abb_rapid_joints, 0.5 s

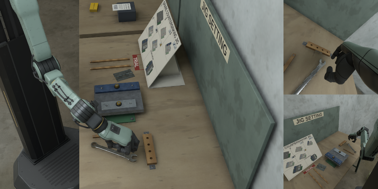R joints 11 11 91 29 -75 -48, 627 2 79, 4 2 -100, 81 58 5, 23, tips 23 32 128, 20 96 144, 8 52 90, -13 48 80. Torso joints 781. Base. Camera 1279 -557 1223, -50 51 -70, 72 70 0
MoveAbsJ [11.5,11.3,91.3,28.9,-74.9,-48.1], vmax, fine, tool0;
g_MoveTo 23.1;
Set_thumb [22.7,32.3,128.3];
Set_index [19.8,96.5,143.6];
Set_middle [7.6,52.5,89.7];
Set_ring [-13.5,48.4,80.1];
Set_torso [781.3];
Set_base [0.0,0.0,0.0];

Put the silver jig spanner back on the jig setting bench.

MoveAbsJ [14.2,21.7,72.0,39.8,-94.5,-89.3], vmax, fine, tool0;
g_MoveTo 15.8;
Set_thumb [22.5,34.1,128.3];
Set_index [22.0,86.6,129.9];
Set_middle [7.6,52.5,88.7];
Set_ring [-13.5,48.4,79.1];
